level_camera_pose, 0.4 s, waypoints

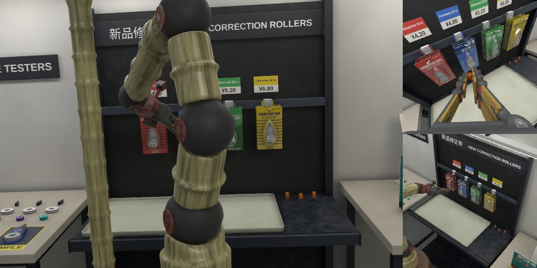R -106 242 1521, 32 46 83, 87 20 -45, 11. Base. Camera 566, -1 18 98, 100 5 0
R473560630532546583587520455011 B500500500

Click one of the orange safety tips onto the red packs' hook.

R451549644505531595600500495000
